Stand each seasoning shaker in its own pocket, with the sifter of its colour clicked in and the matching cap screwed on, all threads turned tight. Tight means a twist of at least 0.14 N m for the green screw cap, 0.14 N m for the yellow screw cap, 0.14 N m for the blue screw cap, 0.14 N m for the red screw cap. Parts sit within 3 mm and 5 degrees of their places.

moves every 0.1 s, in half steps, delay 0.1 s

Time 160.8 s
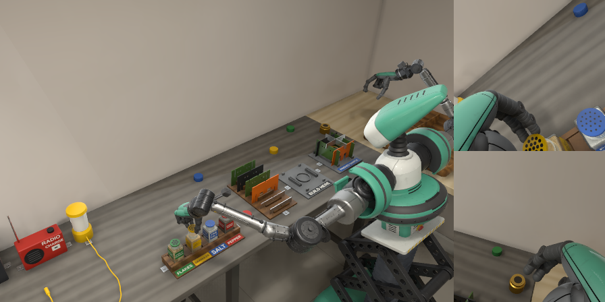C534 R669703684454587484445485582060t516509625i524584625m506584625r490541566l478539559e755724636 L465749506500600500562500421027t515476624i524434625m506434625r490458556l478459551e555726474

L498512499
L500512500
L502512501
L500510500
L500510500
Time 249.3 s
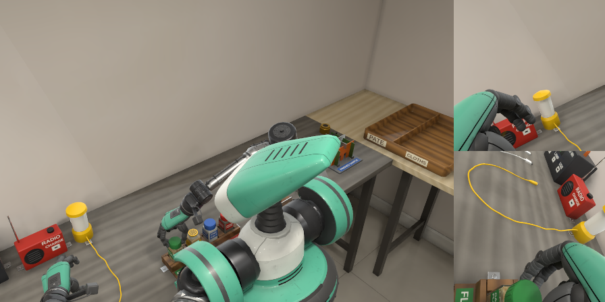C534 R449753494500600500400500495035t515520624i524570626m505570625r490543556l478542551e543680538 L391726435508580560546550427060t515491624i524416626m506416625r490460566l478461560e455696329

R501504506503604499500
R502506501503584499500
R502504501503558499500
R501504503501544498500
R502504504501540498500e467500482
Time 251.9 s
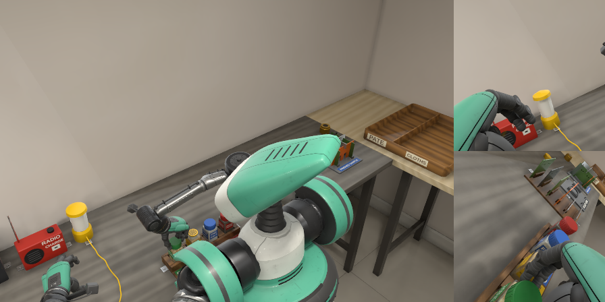C534 R449753495500600500562500579039t513518624i524571626m506572625r490543556l478542551e507692513 L392726436508580560546550427060t515491624i524416626m506416625r490460566l478461560e455695329

Rt500499500i500502500m500502500
R502500501500494500500t500495500i500506500m500506500r500499502l500499501e502490504
R502500501500476500500t501492500i500509500m500510500l501498503e505490508
R501500498498450499500t501495500m500507500r500498506l501498506e519502523
R501498498497418501500t501498500r500499504l500499504e532510539
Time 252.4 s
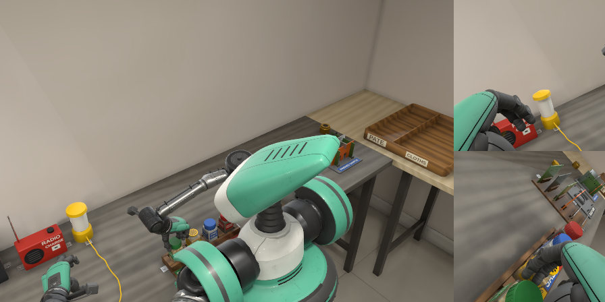C534 R449754495500600500546500589055t514511624i524581626m506581625r490541559l478540554e508691515 L391726436508580560546550427060t515491624i524416626m506416625r490460566l478461560e455695329

R502500501497394501500t501501500l500500502
R501498503499382502500r500500502l500500502
R502500501499380502500
R503502499497378501500r500500502e583468560
R501500498497378501500r500500502l501500501
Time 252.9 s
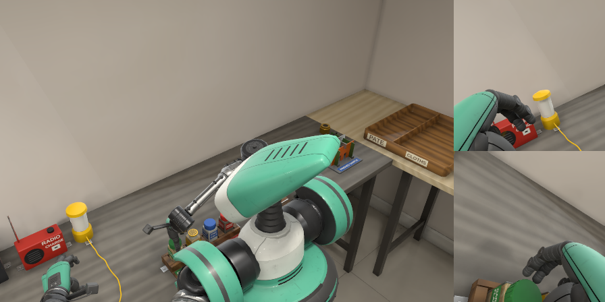C534 R449754495500600500459500591055t515512624i524582626m506582625r490541563l478540558e520688526 L391726436508580560547550427060t515491624i524416626m506416625r490460566l478461560e455695329

R500500500497378501500r500500502l501500501e595482552
R500500500497382501500r500500502
R501500503497392501500l500499501e572490528
R502500501497402501500
R499500502494412501500
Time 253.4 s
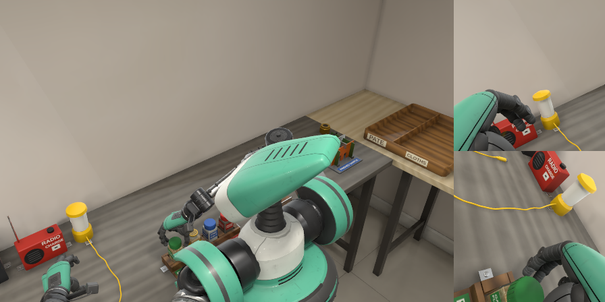C534 R450754495501600501400501503055t515512624i524582626m506582625r490541566l478539560e543683538 L392726436508580560546550427060t515491624i524416626m506416625r490460566l478461560e455695329

R497500501494420501500
R496498502494426501500
R497498501497424501500e498550503
R498498499497416501500e487578499
R500500500497408501500
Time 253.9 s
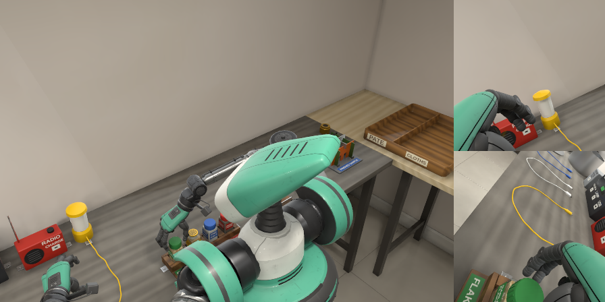C534 R449754495501600500422501438055t515512624i524582626m506582625r490541566l478539560e544692539 L392726436508580560546550427060t515491624i524416626m506416625r490460566l478461560e455695329

R499498502497400501500
R499498502499388502500
R498498499498380503500e405520453
R498500499499376502500
R498498499499376502500
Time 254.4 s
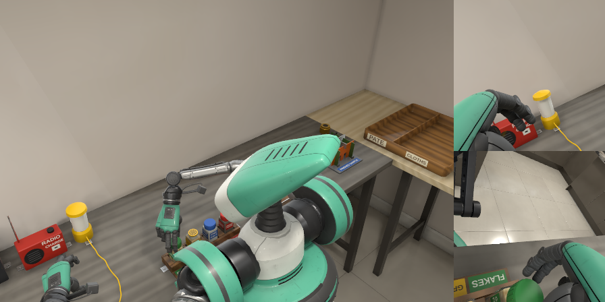C534 R449754495500600500508500400055t515512624i524582626m506582625r490541566l478539560e526701530 L391726436508580560547550427060t515491624i524416626m506416625r490460566l478461560e455695329

R498498499500378500500e403486421
R499498502500378500500
R499498502502378501500
R499500502502402501500e452482445
R499500502504448500500
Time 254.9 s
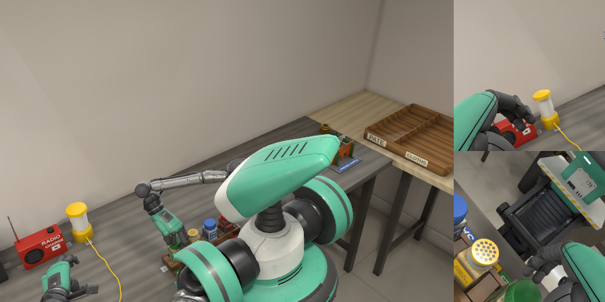C534 R449754494500600498590500456055t515512624i524582626m506582625r490541566l478539560e506698512 L391726436508580560547550427060t515491624i524416626m506416625r490460566l478461560e455695329

hold
R501498503
hold
hold
R500498500t500503500i500497500m501497500
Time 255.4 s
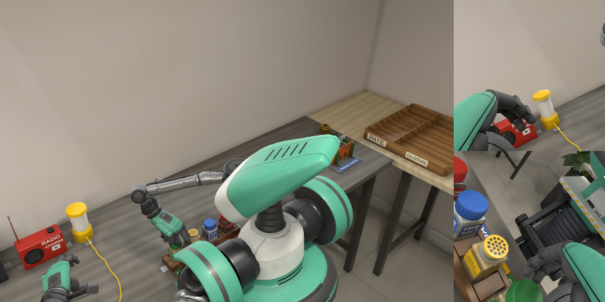C534 R449754495500600500592500462055t515512624i524582626m506582625r490541566l478539560e505697511 L392726436508580560546550427060t515491624i524416626m506416625r490460566l478461560e455695329

R501496503500502500500t500505500i500495500m501495500
R501496503t500505500i500495500m500495500
Rt500505500i500495500m500495500
Rt500504500i500494500m500495500
Rt500504500i500494500m500495500
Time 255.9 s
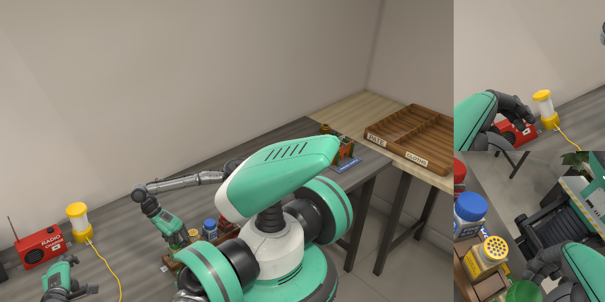C534 R449753495500600500592500461041t515518624i524574626m506575626r490541566l478539560e505697511 L391726436508580560547550427060t515491624i524416626m506416625r490460566l478461560e455695329

Rt500504500i500494500m500499500
R500500500500502500500t501507499i499496499m500497499
R500500500500518500500t502522494i498490497m499490496r500500498l501501498
R499500502500540500500t503535488i498483495m499483494r500500497
R499500502501572498500t504538486i498480494m499481493l501501497
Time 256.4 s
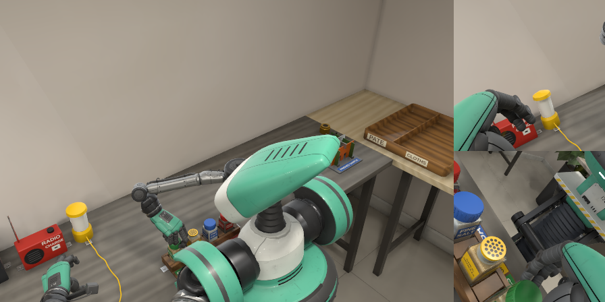C534 R449753495500600500589500454037t515521624i524572625m506573625r490541565l479539559e506697512 L391726436508580560547550427060t515491624i524416626m506416625r490460566l478461560e455695329

R501500503503598499500t504538486i498478494m500480493r500500497e551510558
R502500501502612501500r500500497l500500498
R502500501502616501500t504537486r500500497l500500498e587508577
R502502501500616500500r500500497l500500498
R501502503500616500500e601500565
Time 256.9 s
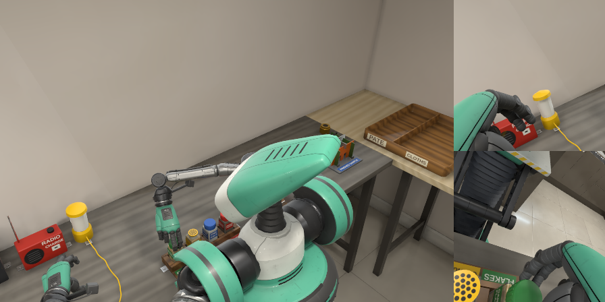C534 R449753495500600501520501402035t515521624i525571625m506572625r490541560l479540555e520700526 L392726436508580560547550427060t515491624i524416626m506416625r490460566l478461560e455695329

R499502502500616500500i496480494r500501497l500501498
R500502500502614501500e589474543
R500504500502604501500
R502504501502594501500r500501498l500501498
R501504503501586498500
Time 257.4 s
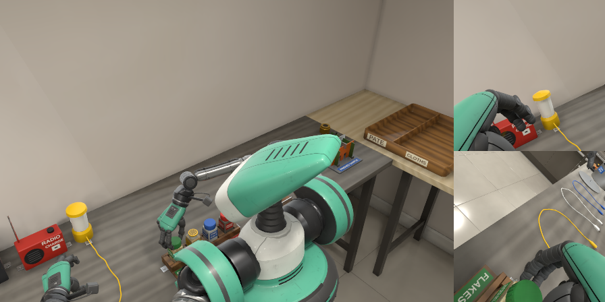C534 R449753495500600500425500434035t515521624i524571625m506572625r490542557l478541552e544694539 L392726436508580560546550427060t515491624i524416626m506416625r490460566l478461560e455695329

R501504503501582498500
R502504501503580499500e508490502
R502504501503584499500
R501504503503592499500
R500504504503600499500
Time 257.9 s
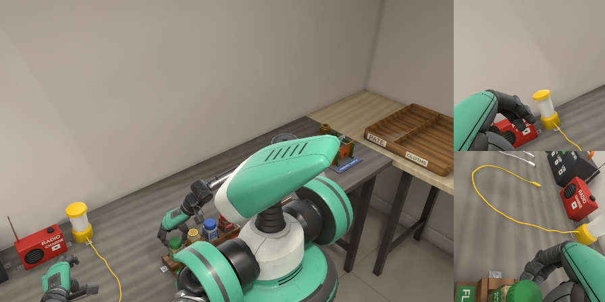C534 R449753495500600499400500494035t515521624i524571625m506572625r490542556l478542551e547691540 L392726436508580560546550427060t515491624i524416626m506416625r490460566l478461560e455695329

R501504503504608498500
R501504503504614498500
R500504504504616498500e408516455
R501502503504608498500
R502502501504582498500
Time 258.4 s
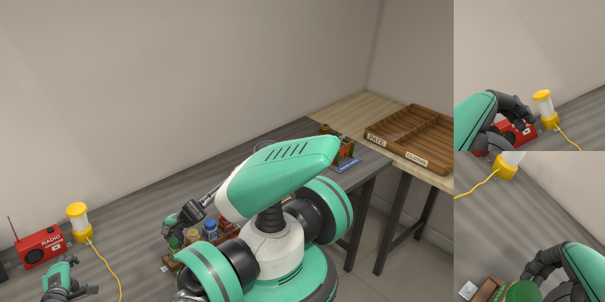C534 R449753495499600499445500583035t515521624i524571625m506572625r490542556l478542551e527695531 L392726436508580560547550427060t515491624i524416626m506416625r490460566l478461560e455695329

R502502501502556497500
R502502504502542497500e469504478
R503502502501540498500e468490476
R502502501501538498500e470482477
R502502501501534498500e475480480
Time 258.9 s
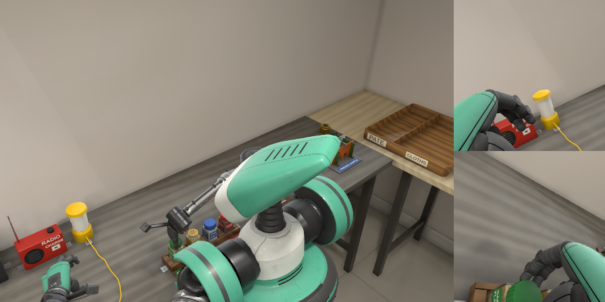C534 R449753495499600499480500598035t514521624i524571625m506572625r490542556l478542551e519696526 L392726436508580560546550427060t515491624i524416626m506416625r490460566l478461560e455695329

R501502503501522498500t507538485r499501500
hold
hold
R502502501501502498500
R501502503501512498500e491488492
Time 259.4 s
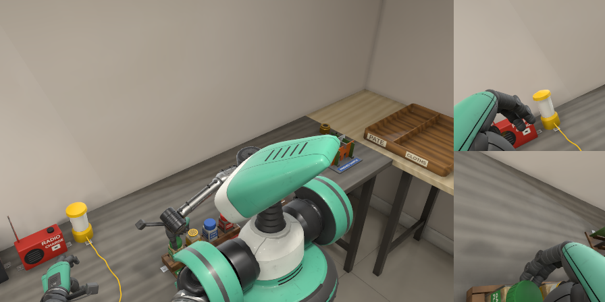C534 R449753495499600500494500600035t513521624i524570625m506572625r490543556l478542551e516694523 L392726436508580560546550427060t515491624i524416626m506416625r490460566l478461560e455695329

R499502502501522498500e483478482
R499502502501528498500e481478481
R499502502501530498500
R499502502500530500500t510539485
R497500501500530500500e488532485
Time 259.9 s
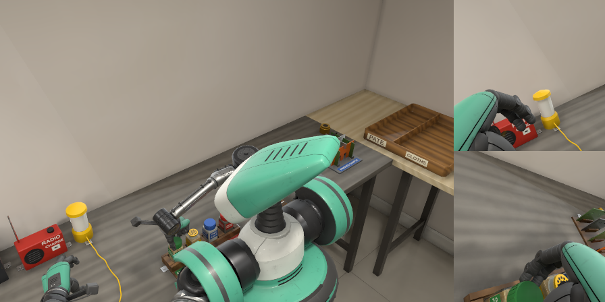C534 R449753495500600500514500599035t512521624i524570625m507572625r490543556l478542551e512690520 L391726435508580560547550427060t515491624i524416626m506416625r490460566l478461560e455695329

R499500502500530500500
R501500503501532498500
R502500501500532500500
R502500501500530500500
R502500501500530500500t513539485
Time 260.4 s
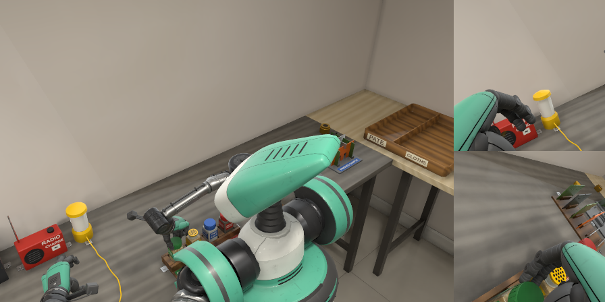C534 R448754495500600500539500592034t510521624i525569625m507573625r490543556l478542551e509696516 L391726436508580560547550427060t515491624i524416626m506416625r490460566l478461560e455695329

R502500501501530498500
R503500499501524498500t516540485m498479493
R503498499500498500500e500500500
Rt519540485m497478492
R503500499
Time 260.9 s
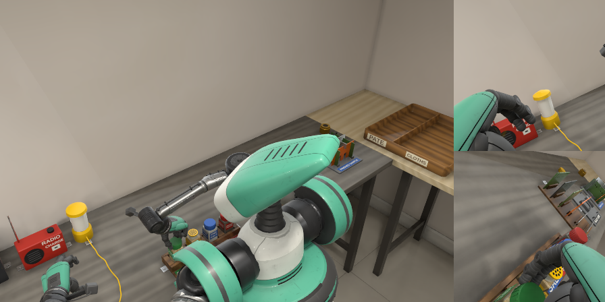C534 R448754495500600501548499588034t509521624i525567625m507573626r490543556l478542551e507693514 L391726436509580560547550427060t515491624i524416626m506416625r490460566l478461560e455695329

hold
R503500499500504500500
Rt516537487i497485496m499480493
Rt508517496i498493498m500491497
Rt499500500i500501500m500500501
Rt499499500m500501500
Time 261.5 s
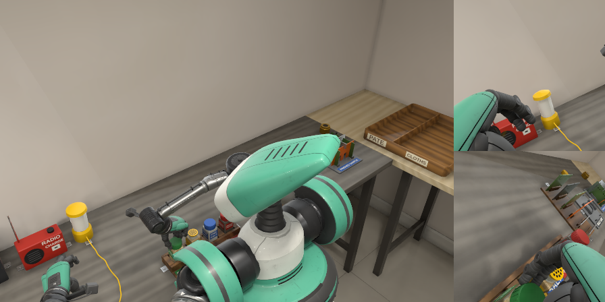C534 R448753496500600501549499587035t513520624i524567625m506573626r490543556l478542551e508693514 L391726436508580560547550427060t515491624i524416626m506416625r490460566l478461560e455695329

Rt497498500i500502500m500502500
Rt499499500i500503500m500502500
R500500500t499497500i500504500m500504500
R500492500t501491500i500510501m500508500r500498504l501498504
R502482501499498502500t503489499i500513500m500511499r500499504l500499503
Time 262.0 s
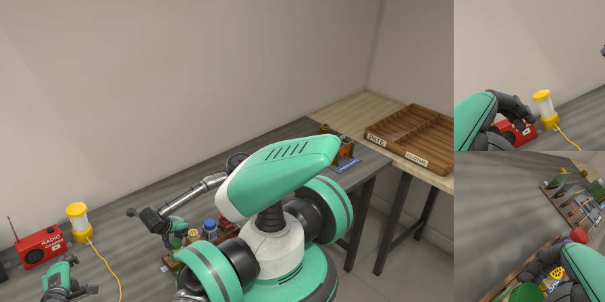C534 R448754495500600500549500587043t511516624i524572625m506578626r490543556l478542551e508694514 L391726436508580560546550427060t515491624i524416626m506416625r490460566l478461560e455695329

R505470508496498507500t503493500m500506499r500498507l501498505e516476519
R508462517489496514500t502498501i499506500m500501500l500500503e532462536
R515464533479494527500r500499505l500500503e563466565
R522470549471490539500t501501500m500499500r500500502l500500502
R530478566466486547500r500500502
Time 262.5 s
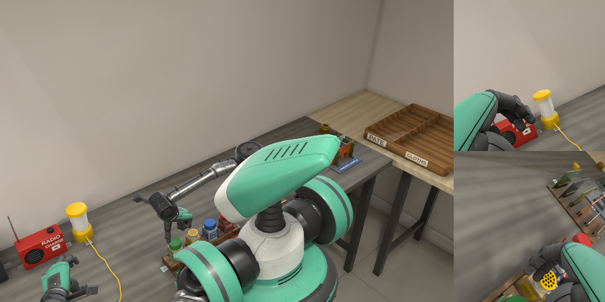C534 R450745501482598487543520588061t514509625i524585626m506584626r490540565l478540558e520687527 L391726435509580560547550427060t515491624i524416626m506416625r490460566l478461560e455695329

R536484579467482553500l501500501
R542492592477480549500l501500501
R546492604491480546500e675522544
R547492611507480537500e652512521
R548492617522482530500l500499501e633506505
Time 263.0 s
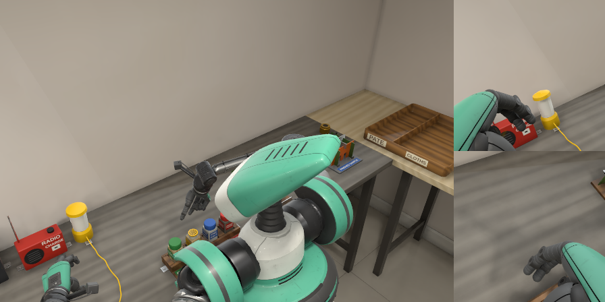C534 R459741521451581468515545588060t515509624i523585626m506584625r490540566l479540559e554692541 L392726436508580560547550427060t515491624i524416626m506416625r490460566l478461560e455695329

R548496617534484521500e609506494
R545492617543486517500e594506488
R543494609543488515500e580504484
R541494601537488513500
R533496579526490511500
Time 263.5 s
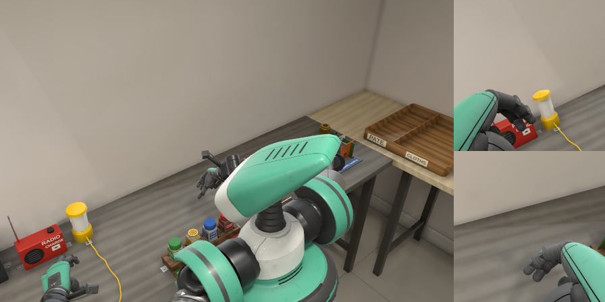C534 R470740551441579486496515599060t515509624i523585626m506584625r490540566l478539560e583693540 L391726436508580560547550427060t515491624i524416626m506416625r490460566l478461560e455695329

R524498557515492509500
R512498531507496507500
R504500512
hold
hold
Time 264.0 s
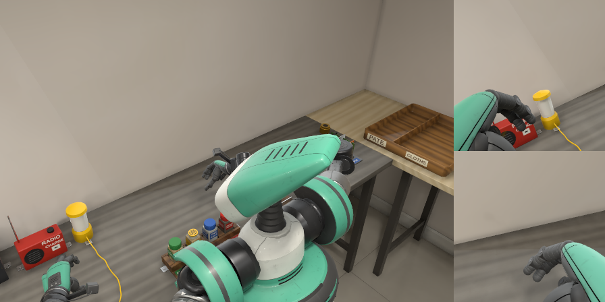C534 R475739562437577491491504599060t515509624i523585626m506584625r490540566l478539560e592695536 L391726436508580560547550427060t515491624i524416626m506416625r490460566l478461560e455695329

R500498500
B500497500
B501489500
B501478499
B501467499
B501458498
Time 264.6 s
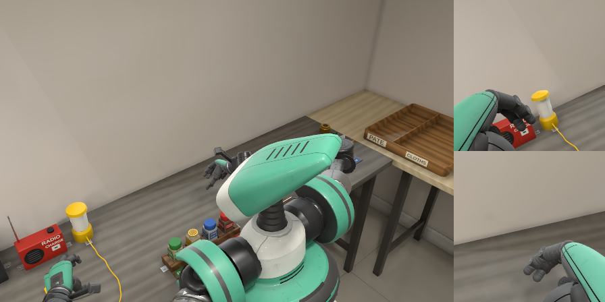C534 R478739565437578492491504600060t515509624i523585626m506584625r490540566l478539560e598694542 L395726439509580560547550427060t515491624i524416626m506416625r490460566l478461560e461695335

B502450498
B502445498
B502441498
B502440497
B502440497
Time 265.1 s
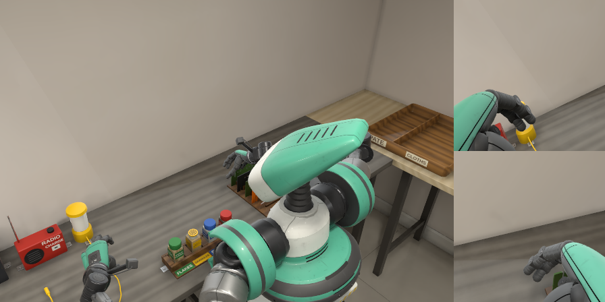C534 R501739584437577492492504600060t515509624i523585626m506584625r490540566l478539560e621694560 L416726459509580560546550426060t515491624i524416626m506416625r490460566l478461560e482695354

B502442498
B502446498
B502453498
B501461498
B501470499
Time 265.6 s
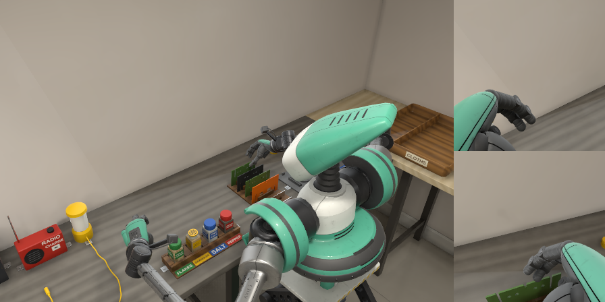C534 R522739601437577492493504600060t515509624i523585626m506584625r490540566l478539560e639694574 L437726477509580559545550426060t515491624i524416626m506416625r490460566l478461560e498695369

B501480499
hold
hold
hold
hold
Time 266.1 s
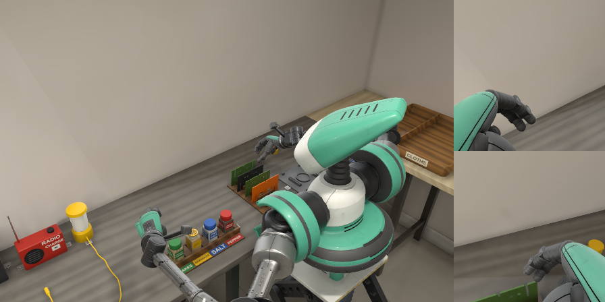C534 R529739607437577492493504600060t515509624i523585626m506584625r490540566l478539560e646694579 L443726483509580559545550426060t515491624i524416626m506416625r490460566l478461560e504695375

R502500501
hold
hold
hold
hold
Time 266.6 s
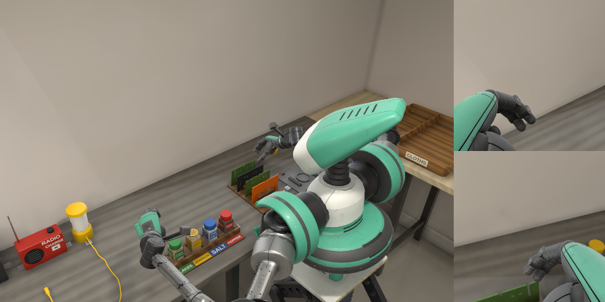C534 R529739607437577492493504600060t515509624i523585626m506584625r490540566l478539560e646694579 L443726483509580559545550426060t515491624i524416626m506416625r490460566l478461560e504695375

R505504515504496498500
R515512537509494496500
R527524566521490496500
R534532589535488500500
R541540605548488502500
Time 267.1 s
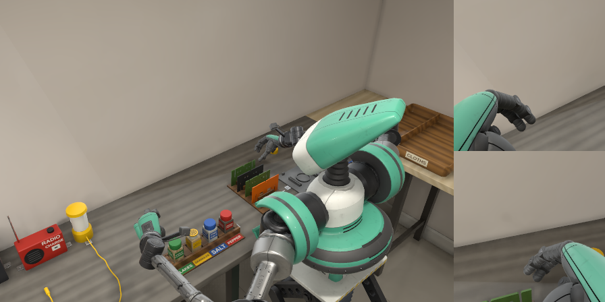C534 R531741614439579496489497599060t515509624i523585626m506584625r490540566l478539560e647695579 L443726483510580560545550426060t515491624i524416626m506416625r490460566l478461560e504695375

R544542612555488503500
R546544613553486495500
R545544614548486487500e492520502
R541544612534482472500e474502512
R533542603519482462500e456480522
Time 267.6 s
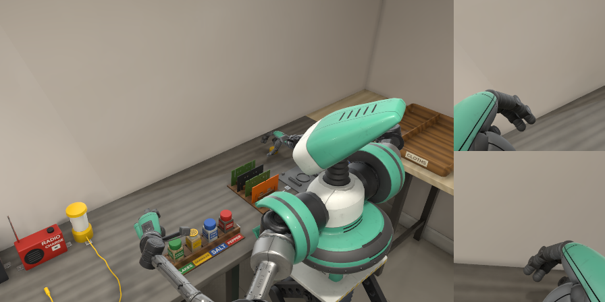C534 R544754646443578524473455585061t515509624i523585626m506584625r490540566l478539560e648701578 L443726483509580560545550426060t515491624i524416626m506416625r490460566l478461560e504695375

R520524571507486466500
R512512538500492477500
R507506519496496483500
R507506516495498485500
R504508517495498485500
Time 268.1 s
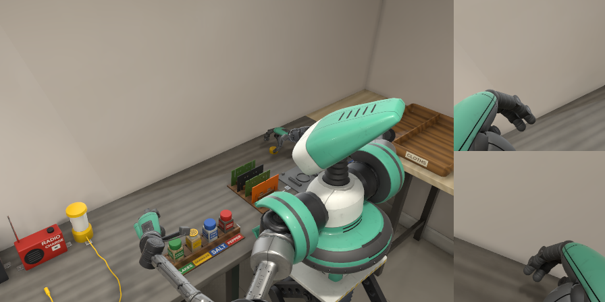C534 R548759659459589522456460580061t515509624i523585626m506584625r490540566l478539560e640694581 L443726483510580560545550426060t515491624i524416626m506416625r490460566l478461560e504695375

R502508515495496485500
R504508517495496485500e454464509
R507508516493496484500e455464505
R508506517495496485500e453468504
R506502520497498486500e462482500
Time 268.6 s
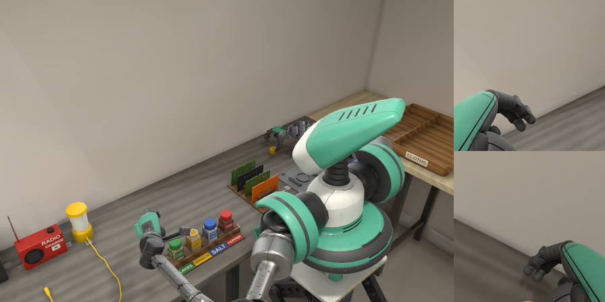C534 R550762664472595516448471580061t515509624i523585626m506584625r490540566l478539560e627683584 L443726483510580560545550426060t515491624i524416626m506416625r490460566l478461560e504695375

R502500515494498487500e476498501
R499508509491496488500e485514502
R499504509493494489500
R502510508494494487500
R503504511494496487500
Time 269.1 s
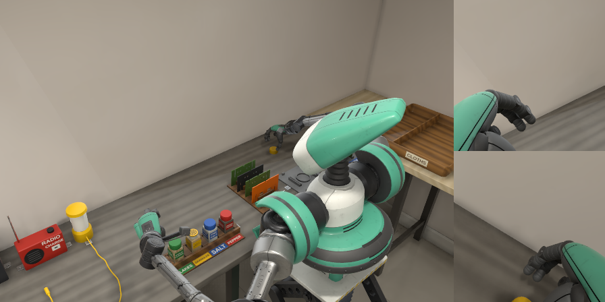C534 R551763667481598512444480580061t515509624i523585626m506584625r490540566l478539560e623684585 L443726483510580560545550426060t515491624i524416626m506416625r490460566l478461560e504695375

R500506512493496489500
R500506512493496489500
R502508513492496486500
R502508515490496482500e458532500
R502510513492496483500e458536500
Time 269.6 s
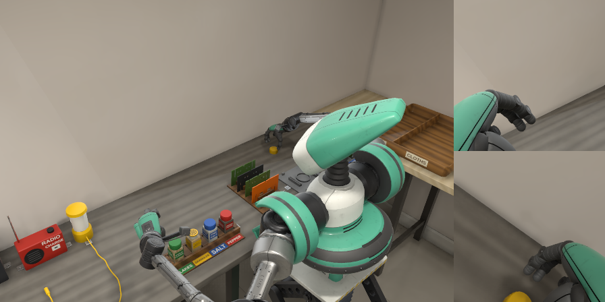C534 R552765670494600504439493579061t515509624i523585626m506584625r490540566l478539560e616692585 L443726483510580560545550426060t515491624i524416626m506416625r490460566l478461560e504695375

R500508507495498490500
R501500503
hold
hold
hold
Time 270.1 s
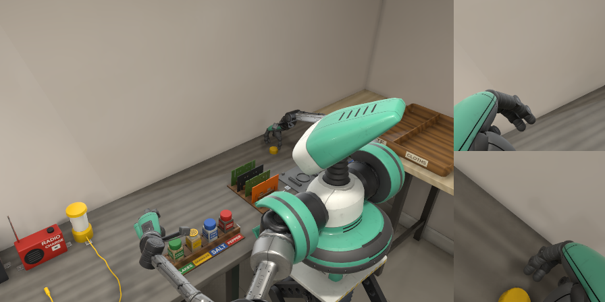C534 R553766672500600500438500578061t515509624i523585626m506584625r490540566l478539560e612695585 L443726483510580560545550426060t515491624i524416626m506416625r490460566l478461560e504695375

R502504501
R503510502
R506518501
R504522500
R504526500
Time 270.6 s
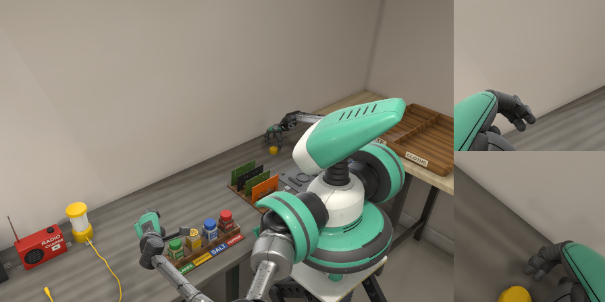C534 R554768672500600500438500578061t515509624i523585626m506584625r490540566l478539560e612696585 L443726483510580560545550426060t515491624i524416626m506416625r490460566l478461560e504695375

R502524501
R500518500
R500512500
hold
hold
